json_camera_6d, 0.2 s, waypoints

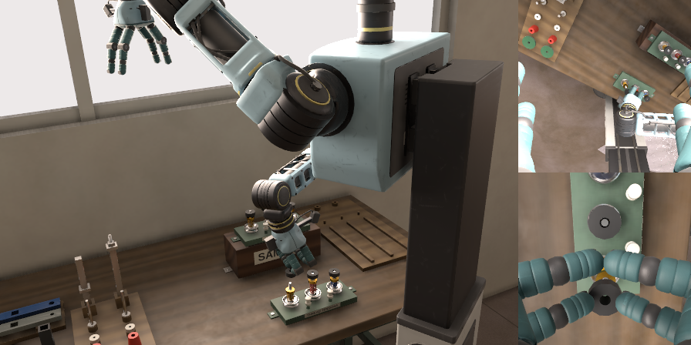R 98 233 1191, 32 83 45, 39 32 -86, 0, tips 19 -8 106, 19 7 105, -19 16 109, -19 -15 110. L -265 -245 1100, 5 93 37, 59 -33 73, 112, tips 19 66 131, 19 -66 131, -19 -66 131, -19 66 131. Base. Camera 777, -5 -93 -37
{"right": {"position": [0.098, 0.233, 1.191], "rotation": [0.863, -0.456, 0.220, 0.389, 0.321, -0.863], "gripper": 0.000, "thumb": [0.019, -0.008, 0.106], "index": [0.019, 0.007, 0.105], "middle": [-0.019, 0.016, 0.109], "ring": [-0.019, -0.015, 0.110]}, "left": {"position": [-0.265, -0.245, 1.100], "rotation": [-0.802, -0.182, 0.569, 0.595, -0.330, 0.733], "gripper": 0.112, "thumb": [0.019, 0.066, 0.131], "index": [0.019, -0.066, 0.131], "middle": [-0.019, -0.066, 0.131], "ring": [-0.019, 0.066, 0.131]}, "base": [0.000, 0.000, 0.000]}

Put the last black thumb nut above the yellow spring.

{"right": {"position": [0.095, 0.236, 1.188], "rotation": [0.865, -0.450, 0.222, 0.388, 0.320, -0.864], "gripper": 0.000, "thumb": [0.019, -0.008, 0.106], "index": [0.019, 0.007, 0.105], "middle": [-0.019, 0.007, 0.104], "ring": [-0.019, -0.007, 0.104]}, "left": {"position": [-0.265, -0.246, 1.101], "rotation": [-0.802, -0.183, 0.569, 0.595, -0.331, 0.733], "gripper": 0.112, "thumb": [0.019, 0.066, 0.131], "index": [0.019, -0.066, 0.131], "middle": [-0.019, -0.066, 0.131], "ring": [-0.019, 0.066, 0.131]}, "base": [0.000, 0.000, 0.000]}
